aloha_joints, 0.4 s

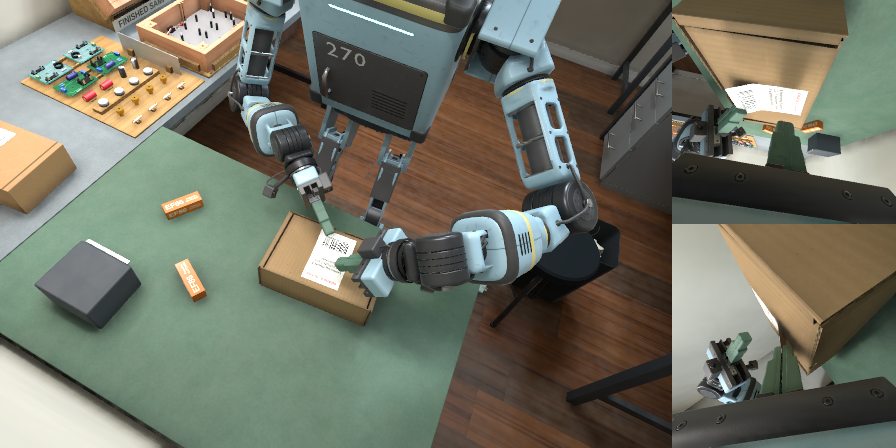R joints 28 13 -46 119 -164 40 -73, 420 75 98, 59 75 -30, -41 -4 -91, 0. L joints 73 42 -51 95 97 -77 127, 505 141 142, -5 -67 -74, 100 -7 -1, 0. Torso joints 452. Base. Camera 865 209 777, -56 -15 -82, -42 90 12
[1.280, 0.730, -0.891, 1.659, 1.693, -1.344, 2.214, 0.00, 0.491, 0.231, -0.797, 2.069, -2.862, 0.705, -1.275, 0.00, 0.452, 0.000, 0.000, 0.000]

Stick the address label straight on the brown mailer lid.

[1.253, 0.639, -0.984, 1.593, 1.593, -1.254, 2.205, 0.00, 0.493, 0.233, -0.797, 2.065, -2.858, 0.701, -1.275, 0.00, 0.452, 0.000, 0.000, 0.000]
